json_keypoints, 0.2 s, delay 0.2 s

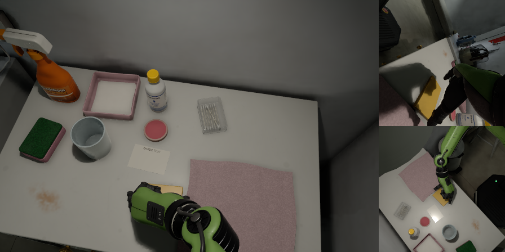R 504 -305 42, 53 6 -85, -8 100 2, 72, tips 15 -13 123, 15 105 124, 6 43 74, -10 41 66. Camera 363 -402 677, 45 8 -89, 17 -99 -1
{"arm": {"points": [440.9, -312.8, 143.4, 508.3, -351.4, 40.9, 500.6, -259.6, 42.7], "thumb": [15.1, -12.6, 122.9], "index": [15.3, 105.5, 123.8], "middle": [5.9, 43.4, 74.0], "ring": [-9.8, 40.6, 65.9]}}

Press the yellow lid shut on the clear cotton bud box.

{"arm": {"points": [441.4, -312.9, 135.2, 508.8, -351.1, 32.7, 501.0, -259.7, 34.5], "thumb": [15.1, -12.6, 123.0], "index": [15.3, 105.5, 124.1], "middle": [5.7, 43.7, 74.1], "ring": [-9.9, 40.6, 66.0]}}
